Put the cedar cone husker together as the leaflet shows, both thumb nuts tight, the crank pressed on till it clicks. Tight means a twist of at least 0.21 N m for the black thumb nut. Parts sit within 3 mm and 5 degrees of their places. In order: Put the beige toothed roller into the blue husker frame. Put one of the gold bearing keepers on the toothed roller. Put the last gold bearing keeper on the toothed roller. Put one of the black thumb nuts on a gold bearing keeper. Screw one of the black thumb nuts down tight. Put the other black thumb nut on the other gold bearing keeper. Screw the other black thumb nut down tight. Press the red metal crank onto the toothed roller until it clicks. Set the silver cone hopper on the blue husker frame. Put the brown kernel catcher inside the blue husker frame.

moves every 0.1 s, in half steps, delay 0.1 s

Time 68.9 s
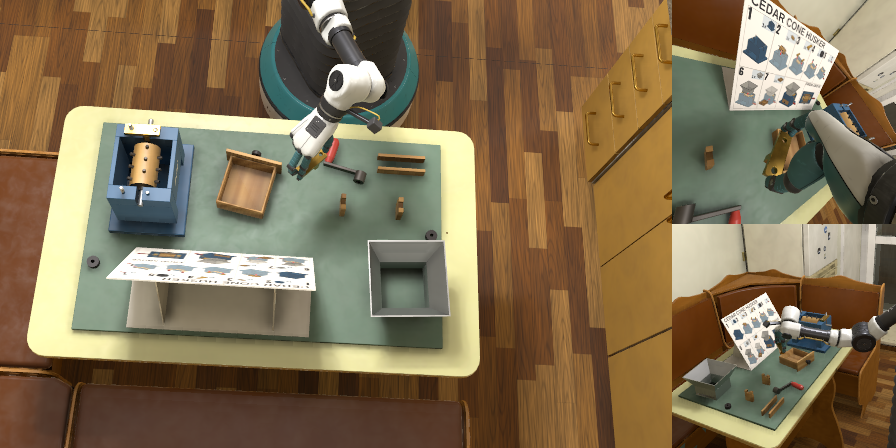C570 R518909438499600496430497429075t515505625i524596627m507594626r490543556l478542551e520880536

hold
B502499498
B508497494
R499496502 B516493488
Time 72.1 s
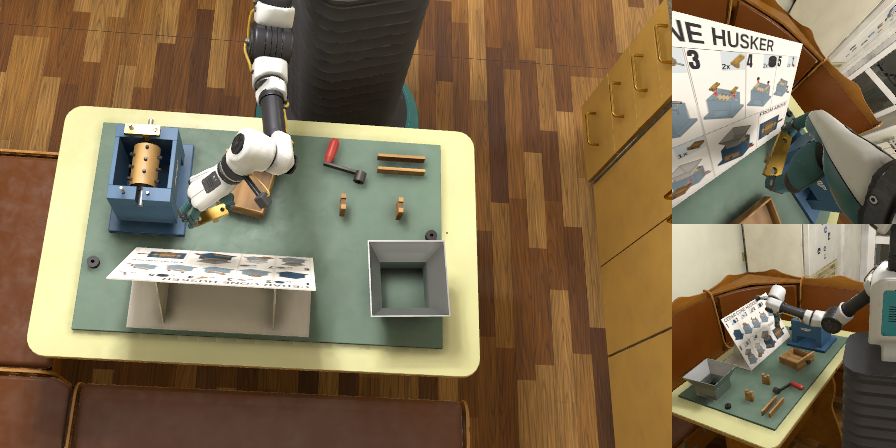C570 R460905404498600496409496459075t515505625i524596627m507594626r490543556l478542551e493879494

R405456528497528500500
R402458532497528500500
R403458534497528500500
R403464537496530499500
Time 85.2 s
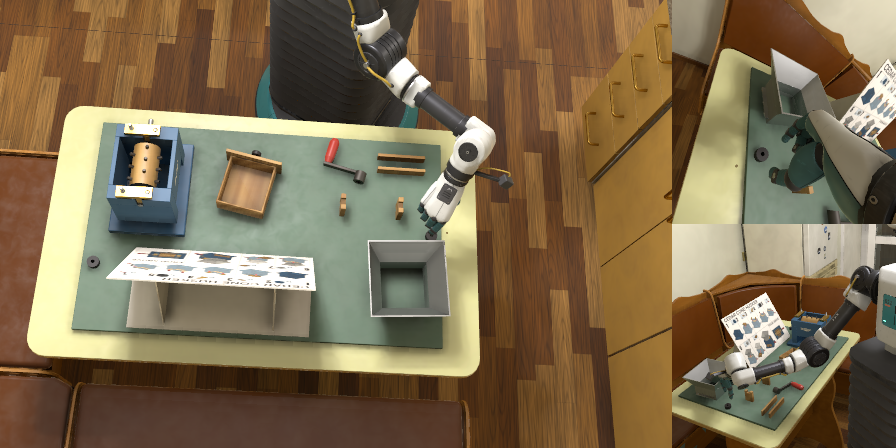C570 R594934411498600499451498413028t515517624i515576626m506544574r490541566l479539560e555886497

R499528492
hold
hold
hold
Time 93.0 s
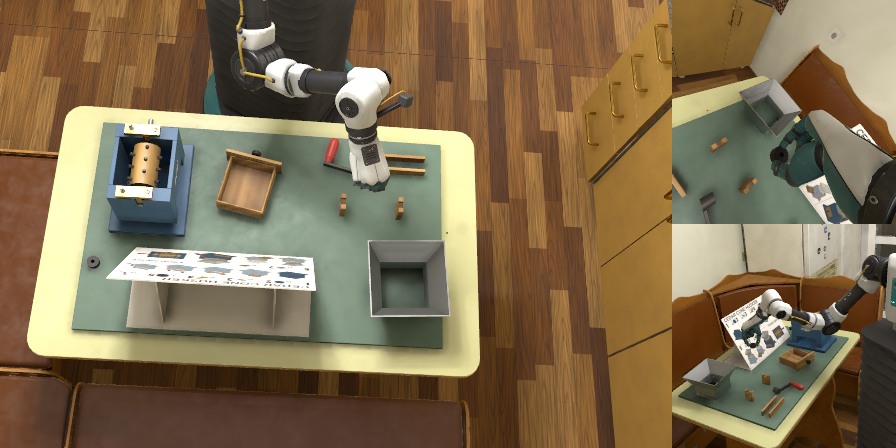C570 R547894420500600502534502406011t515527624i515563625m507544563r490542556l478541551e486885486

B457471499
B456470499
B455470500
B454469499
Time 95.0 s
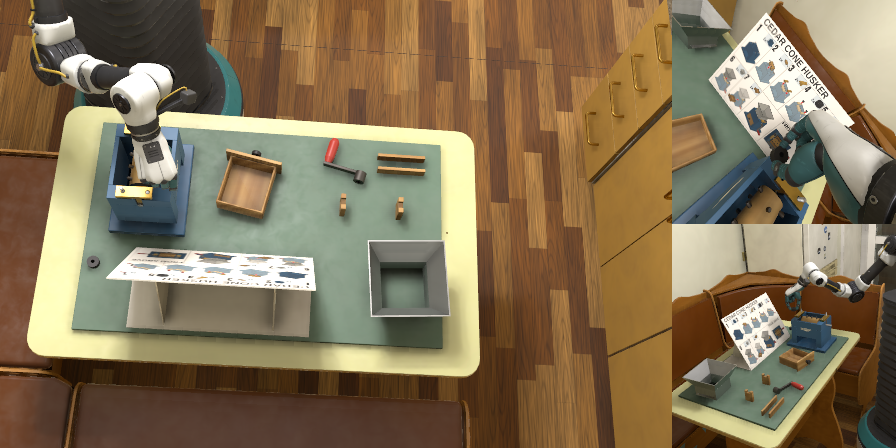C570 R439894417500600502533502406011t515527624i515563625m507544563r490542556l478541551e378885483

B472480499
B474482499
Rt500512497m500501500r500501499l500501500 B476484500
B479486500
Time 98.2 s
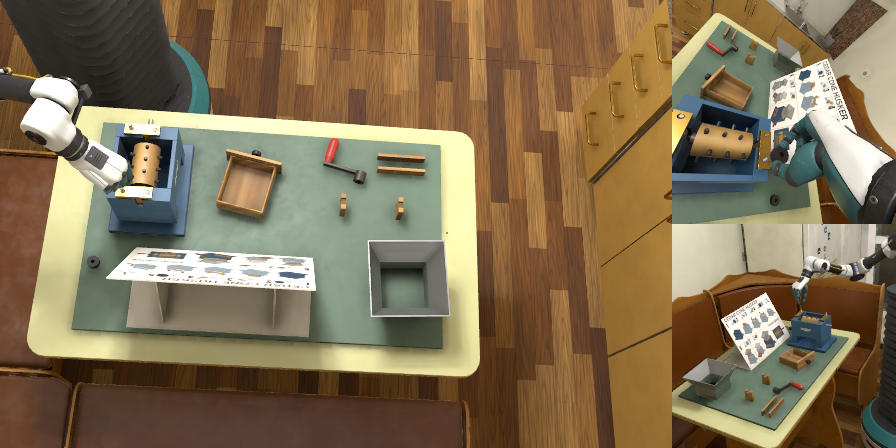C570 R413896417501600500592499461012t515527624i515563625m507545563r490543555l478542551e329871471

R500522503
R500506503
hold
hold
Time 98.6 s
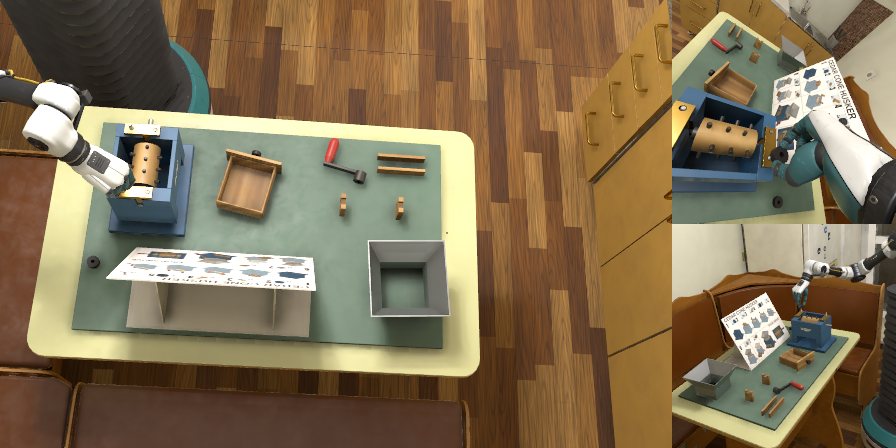C570 R413900417501600500593499462012t515527624i515563625m507545563r490543555l478542551e329873472

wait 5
R502498501
R503500503499500502500
R506502502
R503502503500500503500
R502504501
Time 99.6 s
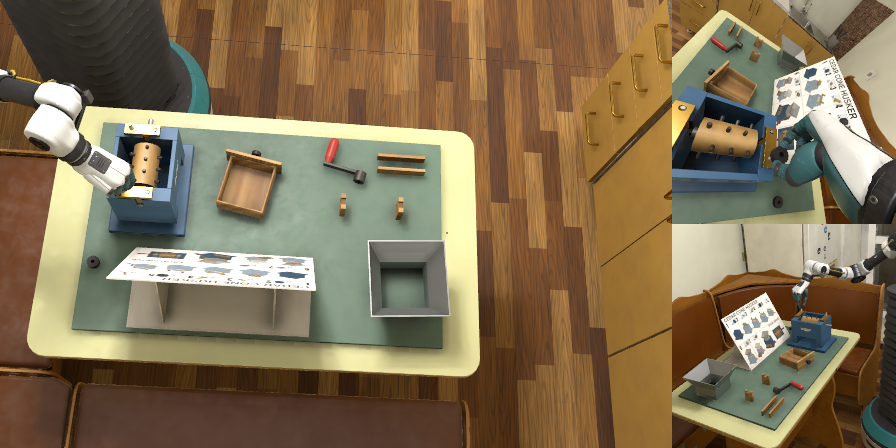C570 R414901417500600500593500462012t515527624i515563625m507545563r490543555l478542551e330874473

R500506503
R500506503
R500506503
R500508503
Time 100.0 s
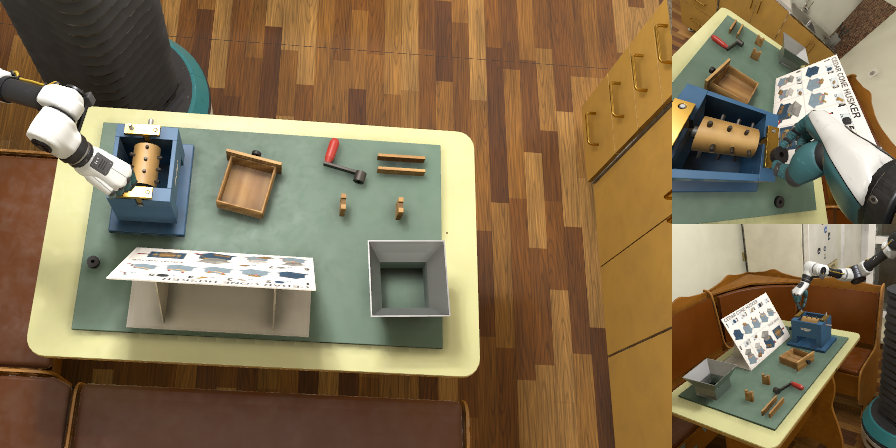C570 R414902417500600500593501462012t515527624i515563625m507545563r490543555l478542551e331875474

R500508503
R500508503
R500508503
R500510503
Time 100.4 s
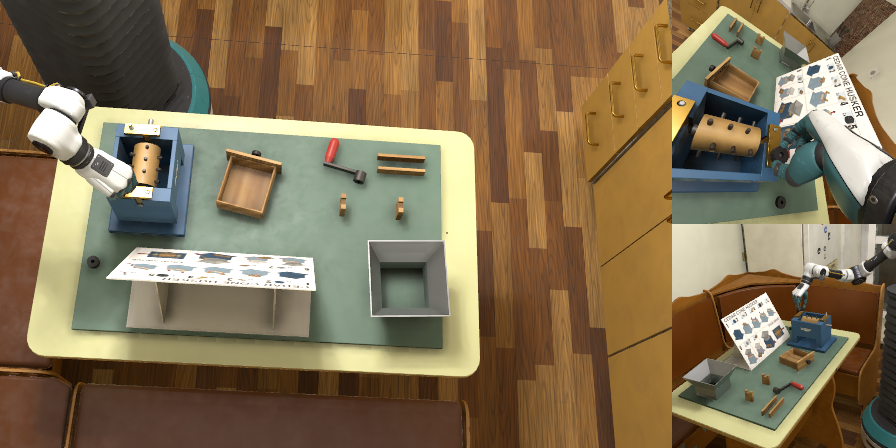C570 R414904417500600500593500462012t515527624i515563625m507545563r490543555l478542551e332876474

R500508503
R500506503
R500496503
hold
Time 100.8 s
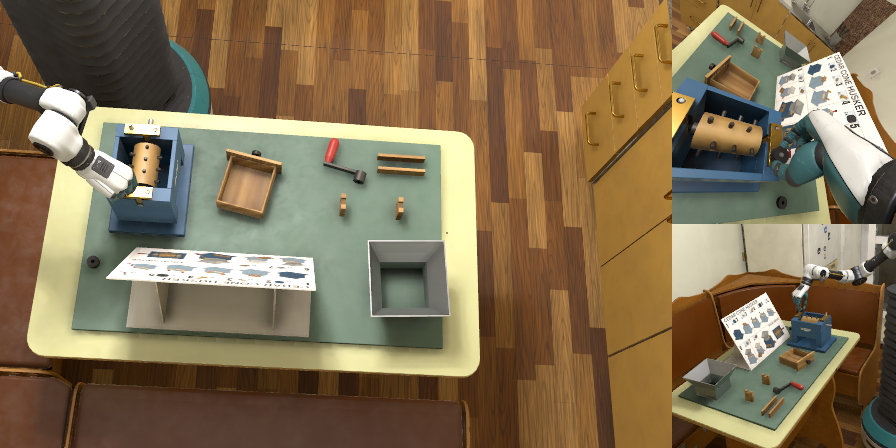C570 R414906417500600500593500462012t515527624i515563625m507545563r490543555l478542551e332876475

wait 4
Rt501507498i501493498
Rt500501500i500499500
Rt500498500i500502500
Rt500496500i500504500
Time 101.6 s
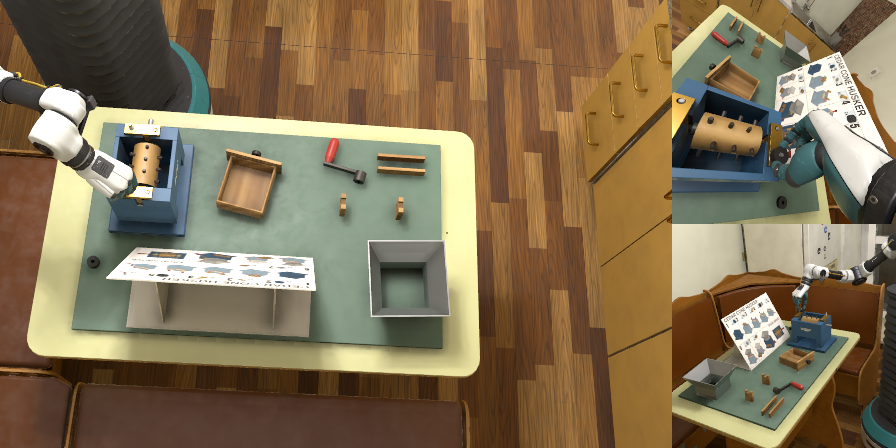C570 R414906417500600500593500462013t515526624i515564626m507545563r490543555l478542551e332876475

Rt500491500i500511500m500500502r500499502l500499501
Rt500485500i500518500m500498504r500498504l500498504
Rt500489500i500514500m500500506r500498507l501497504
Ri500507500m500500506l501499505
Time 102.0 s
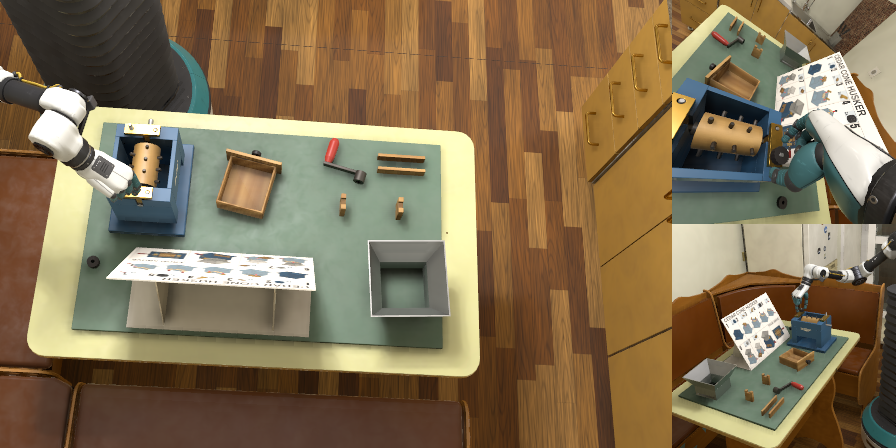C570 R414906417500600500593501462032t515514624i515579626m507544566r490541559l478540553e332876475

Rm500500506
Rm500499505r500500502l500500503
R497498503r500500502
R489498504498500499500r500500502l500500502
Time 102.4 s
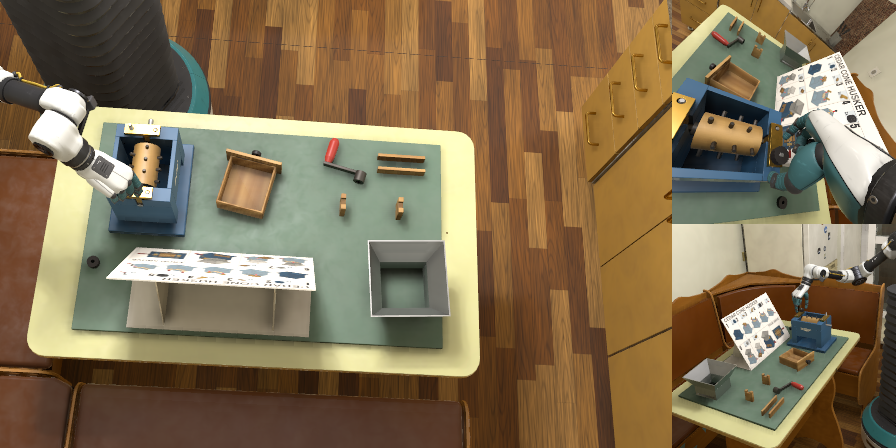C570 R414906417500600500593501462037t515511624i515583626m507543574r490541564l478539558e332876475

R481498508r500500502
R478498511
R478496508
R477496502l501500500
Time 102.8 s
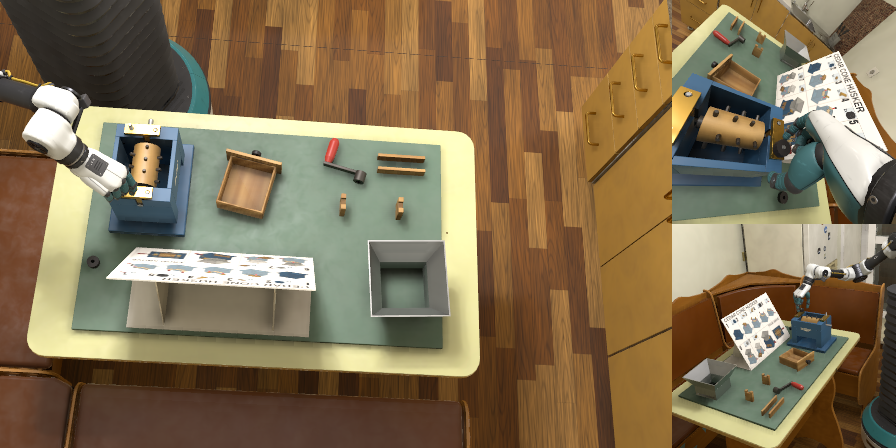C570 R410906418500600500593500462037t515511624i515583626m507543574r490541566l478539559e326874474

R480496496
R481498495
R480498496i500495500
R479498501i500493500
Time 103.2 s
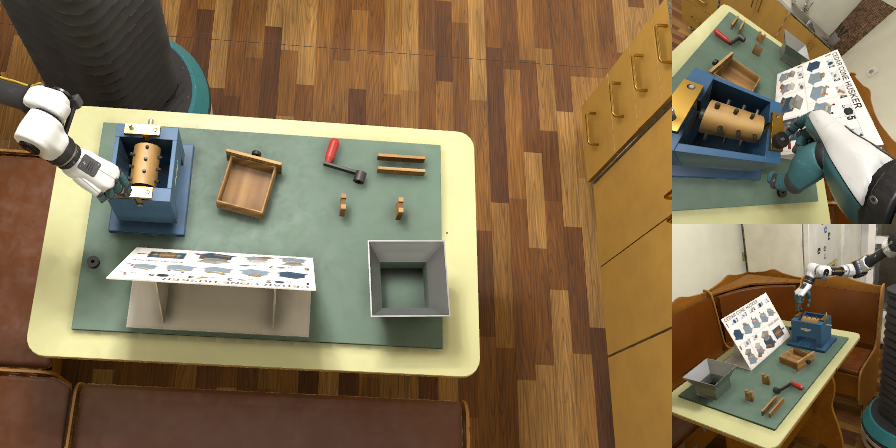C570 R407906417500600500593500462040t515511624i515588625m507543574r490541566l479539559e320869473

R479498506i500491500
R481498513i501489500
R485498521i502487500
R491498526i503486500
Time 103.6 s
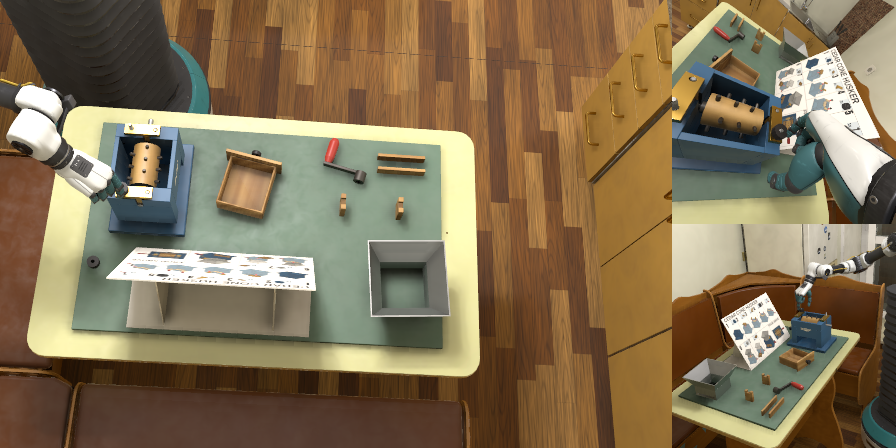C570 R403906417500600499592500462039t515511624i512587625m507543574r490541566l479539559e314864471

R499496527i504489500
R508496532i504489500
R513496531
R516498521i502502500
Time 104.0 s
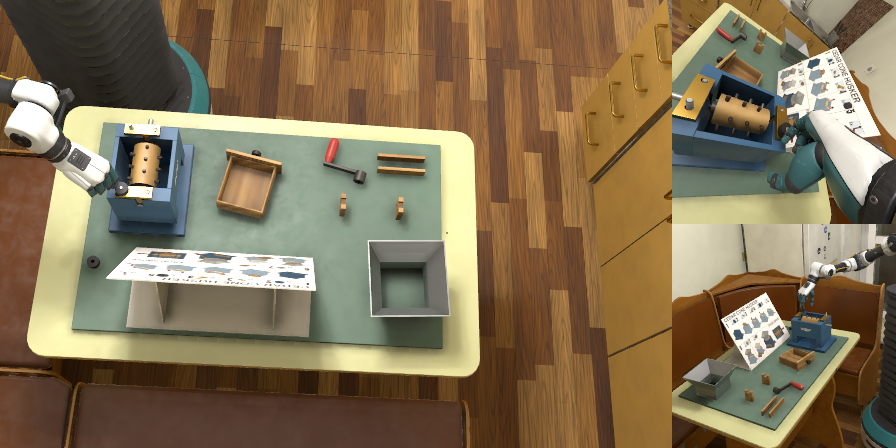C570 R402906422500600500592500461032t515511624i516573625m507543574r490541566l479539559e311861471

R518500509i500506500
R517500501500500500500i499508500
R517500498i498510501
R518498494i497511501
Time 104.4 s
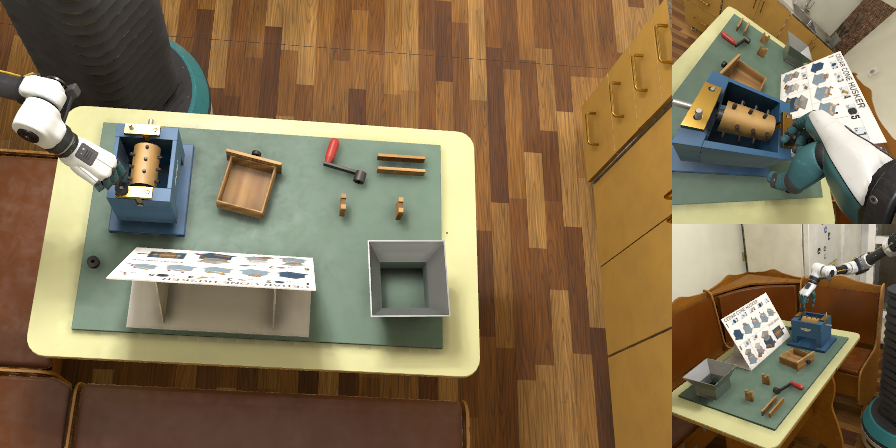C570 R405906424500600500593500462032t515511624i517574624m507543574r490541566l479539559e314865473

R517498488i497512501
R515498484i497511500
R509498479i497510499
R503498477i497506499
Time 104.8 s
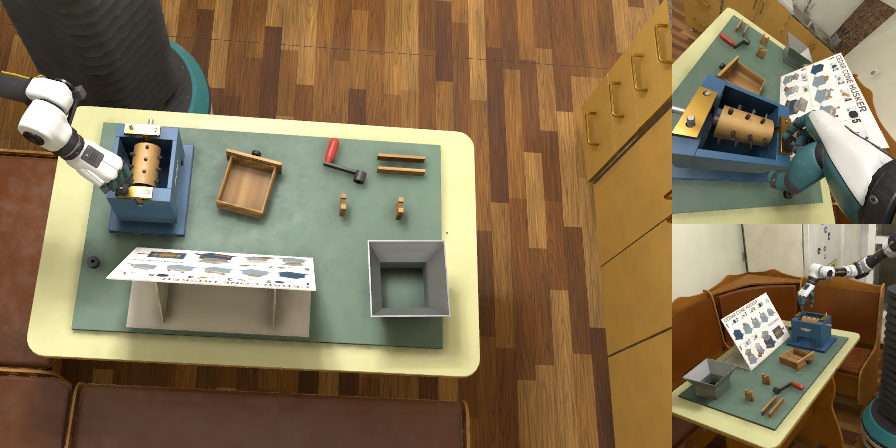C570 R408906422501600500593499463038t515511624i516585626m507543574r490541566l479539559e319870474

R497498482
R493496487i500497500
R489494491i501494500
R485496493i501493500
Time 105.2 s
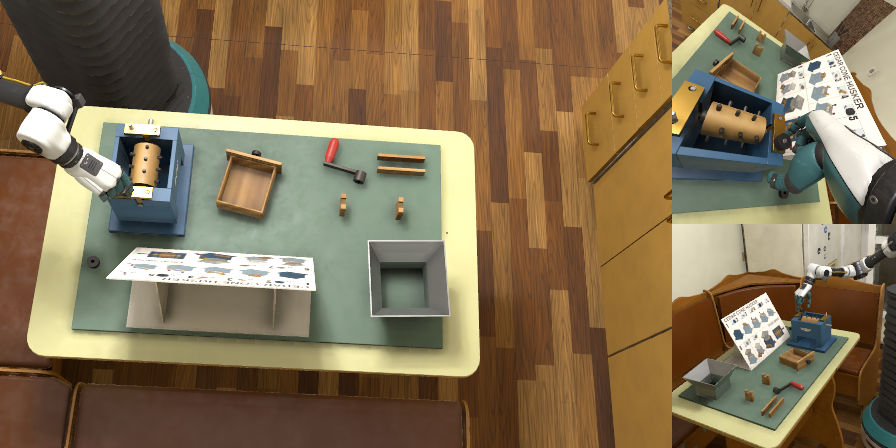C570 R407906418500600500592500462039t515511624i514588625m507543574r490541566l479539559e321870473

R484498497i502493500
R480498502i502492501
R481498508i501491501
R480498515i501489500
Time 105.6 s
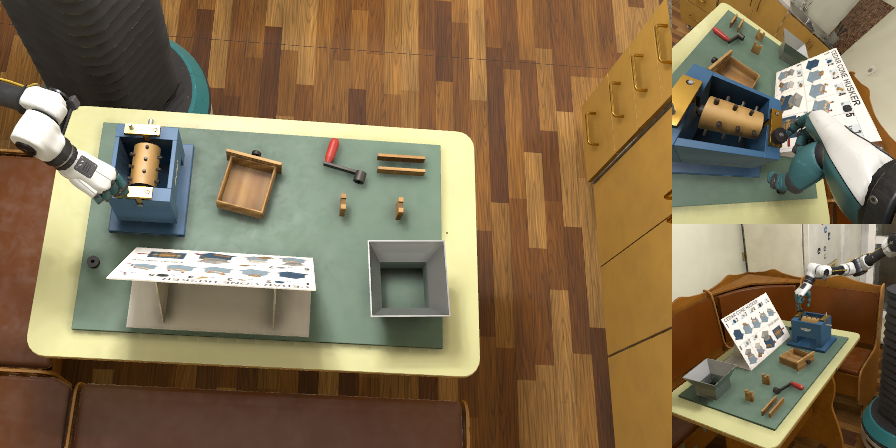C570 R405906417500600499592499462040t515511624i514589625m507543574r490541566l479539559e318867472

R485498521i502487500
R491498526i504486500
R500498528i504489500
R508498532i504491500
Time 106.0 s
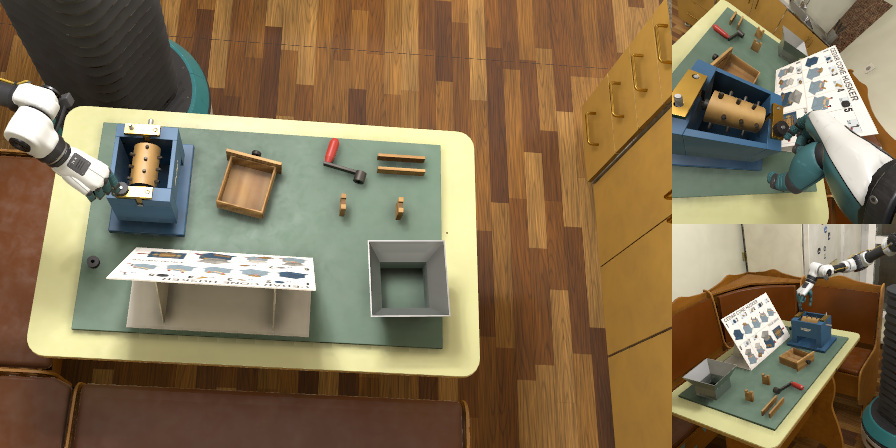C570 R401906418500600499592500460035t515511624i513579625m507543574r490541566l479539559e312861471

R511496527i503499501
R516498518i502504501
R518500509i500507500
R517500504i498508500
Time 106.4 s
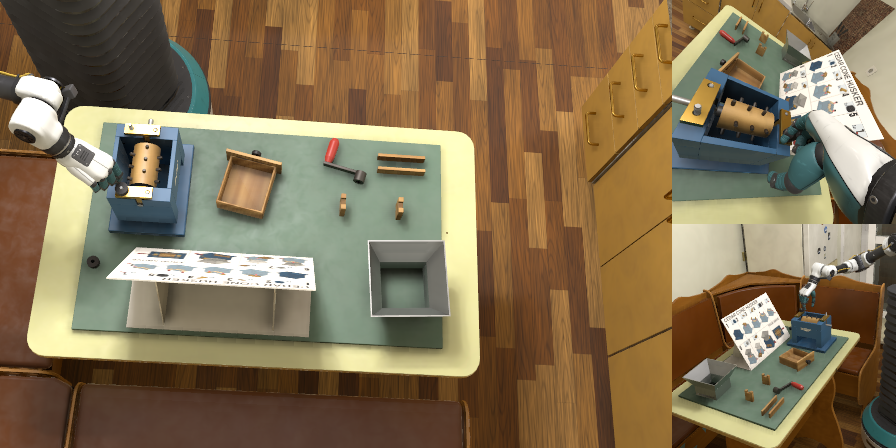C570 R404906423500600499592500462032t515511624i517573625m507543574r490541566l479539559e311863472

R517500501i497511500
R519498495i497512500
R519498490i497513500
R517498483i497513500
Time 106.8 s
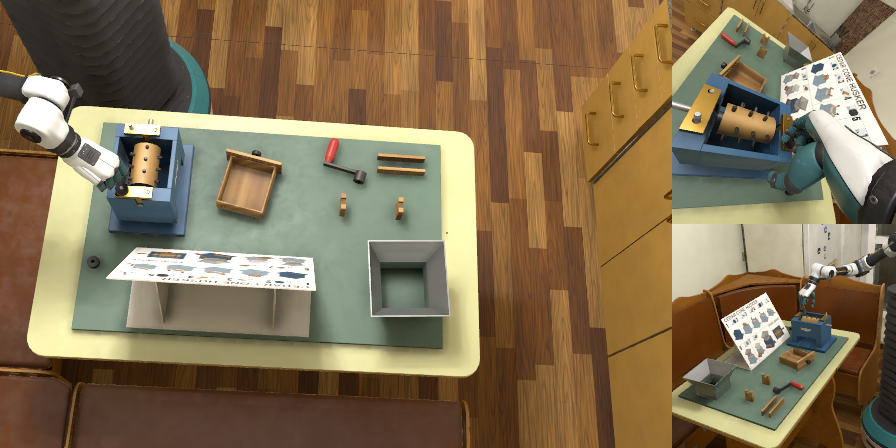C570 R407906424501600500593499462034t515511624i516577625m507543574r490541566l479539559e316868474

R509498479i497512500
R502498478
R497498482i499500500
R493496487i501494500
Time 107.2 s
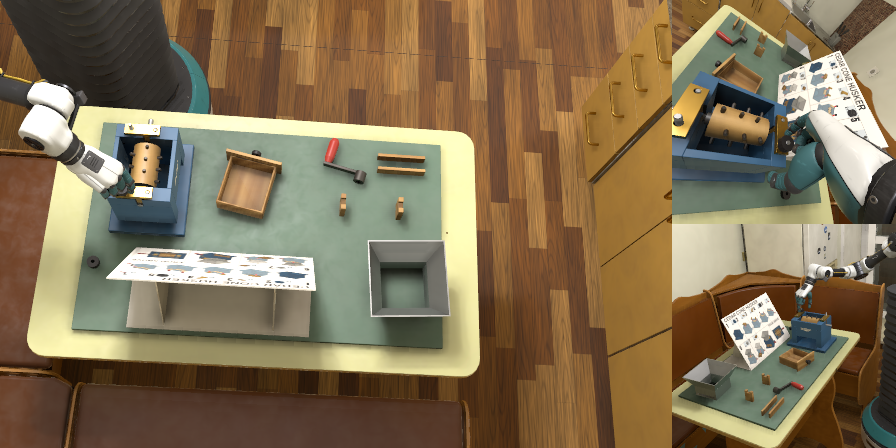C570 R408907419500600500593500462040t515511624i513590625m507543574r490541566l479539559e321871474

R489496491i501493500
R487496494i501494500
R483498499i501494500
R480498502i501492500
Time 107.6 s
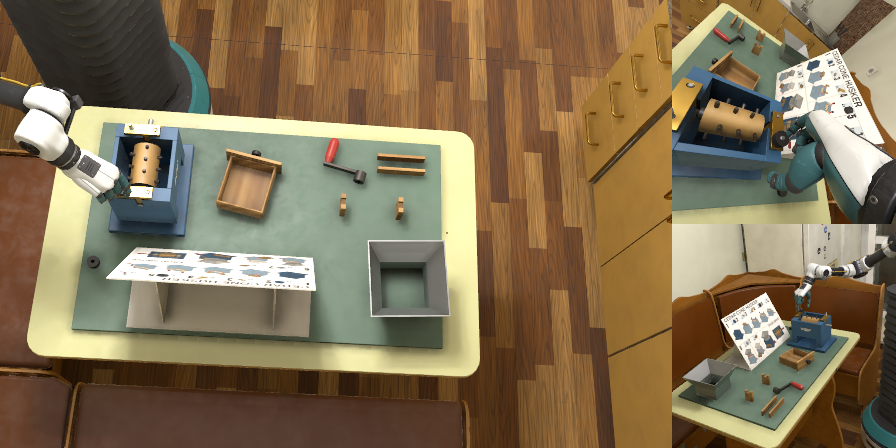C570 R407907417500600500592500462040t515511624i514588625m507543574r490541566l479539559e320869473

R479498506i501491500
R481498513i502489500
R485498521i503488501
R491498526i504487501
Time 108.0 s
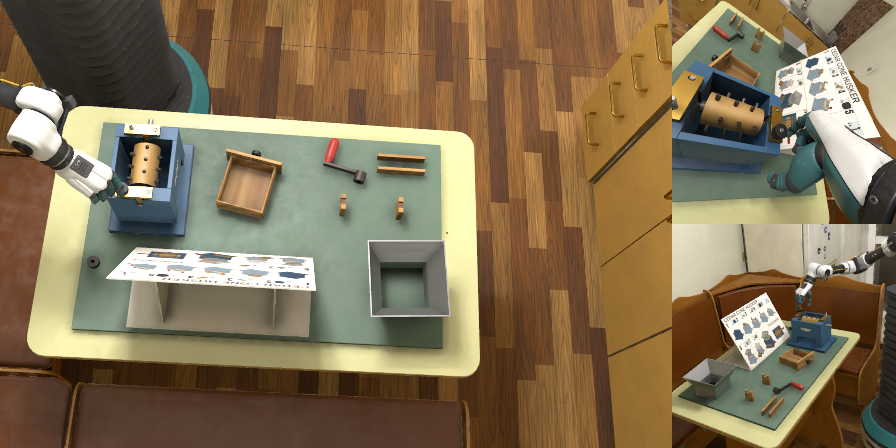C570 R403907417500600499592500461039t515511624i513586625m507543574r490541566l479539559e315864472

R500496528i504489500
R508496532
R513496531i504496500
R515498520i502503501
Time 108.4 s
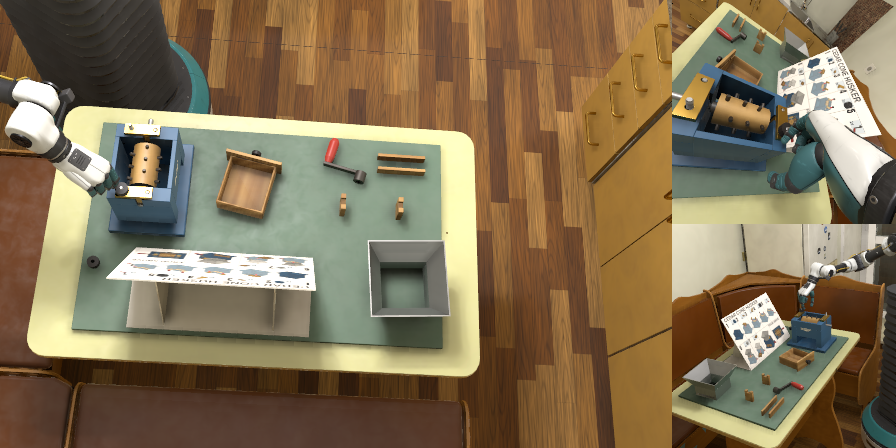C570 R402906422500600499592499461032t515511624i516572625m507543574r490541566l479539559e311861472

R518500509i499506501
R517500504i498508500
R518500500i497511500
R518500494i498512500
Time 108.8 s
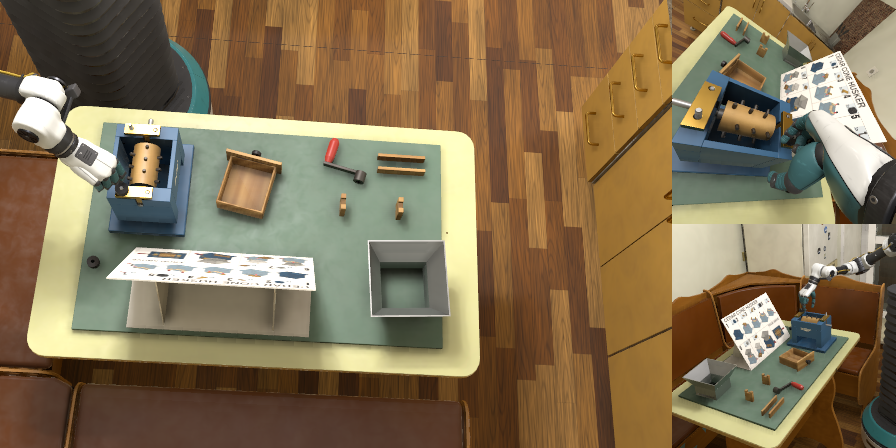C570 R405907424500600500593499462032t515511624i517574625m507543574r490541566l479539559e314866473

R517498488i497513500
R515498484i497513500
R511498480
R505498478i497506499
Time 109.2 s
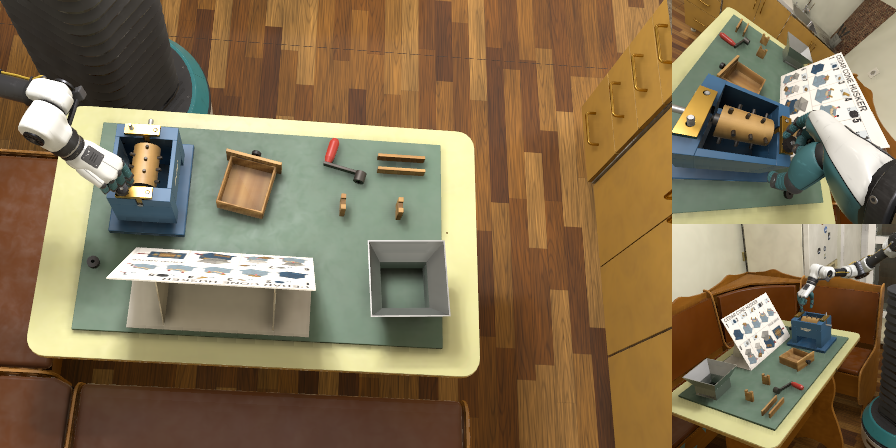C570 R409907421500600500593500462040t515511624i515588625m507543574r490541566l479539559e321871474

R500498484i498500499
R499496494i501495500
Ri502494501
Ri502494501
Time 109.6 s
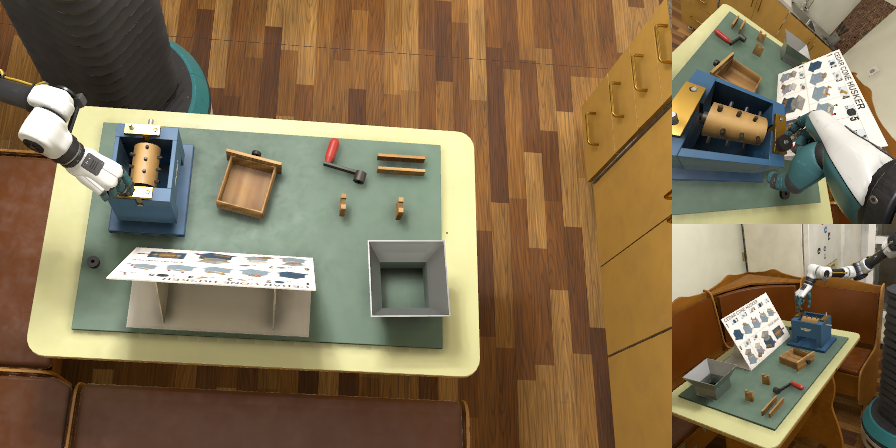C570 R408907419500600500592500462039t515511624i514588625m507543574r490541566l479539559e322872474

Ri501494500
Ri501493500
R494496498
R491496492i501493500
R486496491i500492500
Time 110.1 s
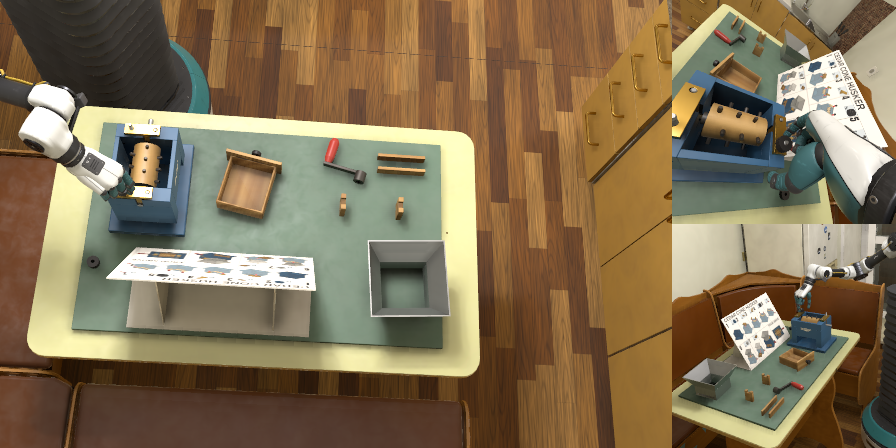C570 R409907419500600500592499462038t515511624i515586625m507543574r490541566l479539559e322871474

R482496493
R477498500i500491500
R478498505i500490500
R478496511i501488500
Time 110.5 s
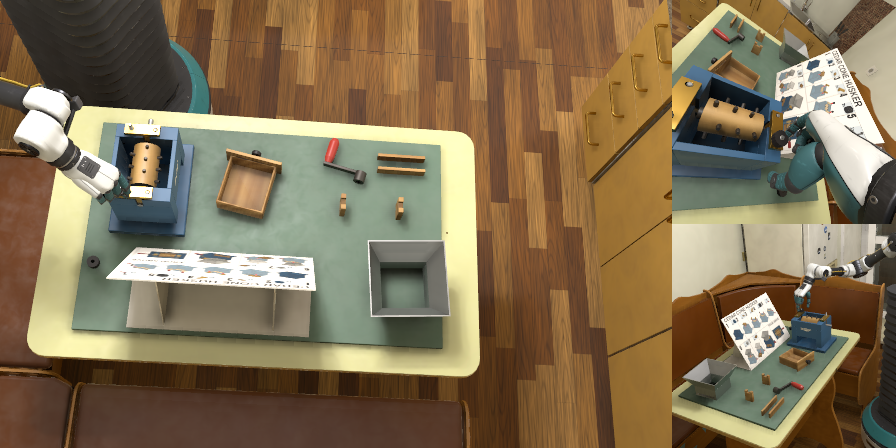C570 R406907417501600500592499462039t515511624i514587625m507543574r490541566l479539559e319868473

R483496517i502487500
R490496525i503487500
R496498530i504488500
R504498534
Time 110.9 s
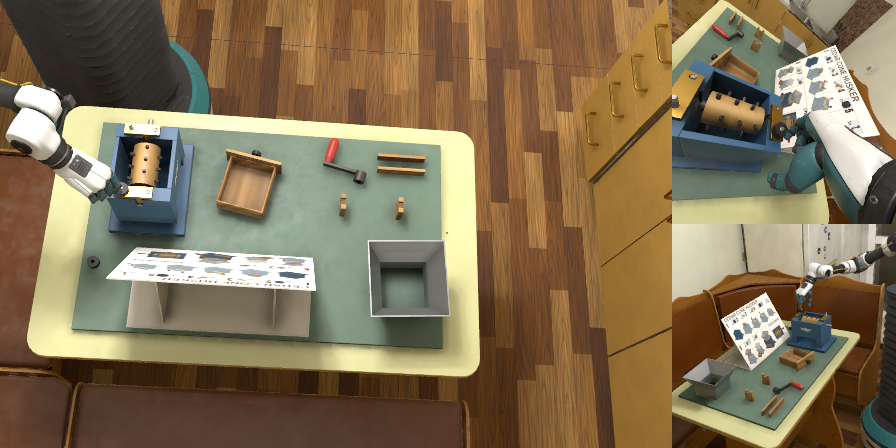C570 R402907418500600499592500461036t515511624i513582625m507543574r490541566l479539559e313863472

R509498528i503500500
R513498519i501505500
R515500510i499508500
R518500507i499509500
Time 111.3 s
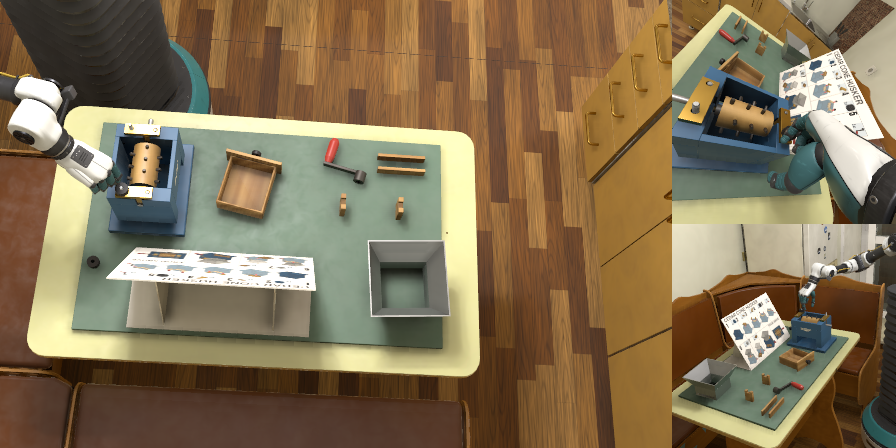C570 R403907423500600499592499462032t515511624i517573625m507543574r490541566l479539559e312863473

R519500502i498512501
R520498498i498513501
R520498491i498514501
R517498485i498513500
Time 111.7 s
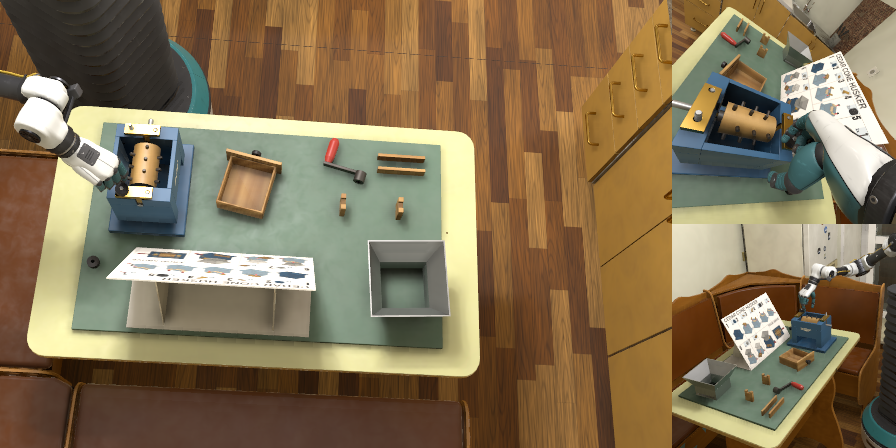C570 R406907424501600500593499462034t515511624i516576625m507543574r490541566l479539559e316869474

R512498482i498510499
R505498481i498505499
R501498483i500497500
R496496486i501494500
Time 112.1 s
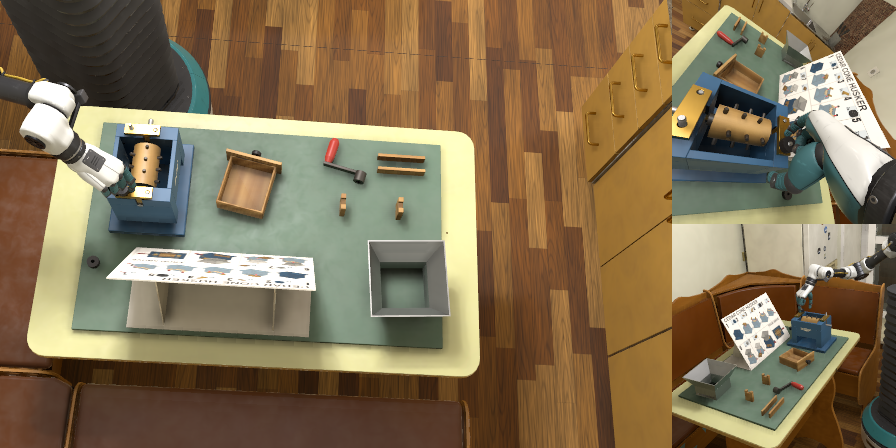C570 R409907420500600500593500462040t515511624i514590625m507543574r490541566l479539559e321872475

R492496488i501494500
R486496491i500495500
R484498495i500495500
R480498499i500494500
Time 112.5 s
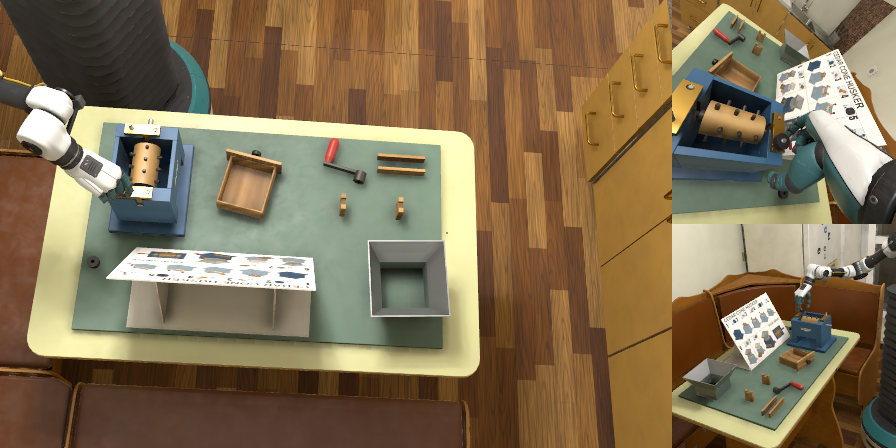C570 R408907418500600500593499462039t515511624i515586625m507543574r490541566l479539559e321870473

R481498505i500492500
R480498512
R483496517i502489501
R488496524i503488501
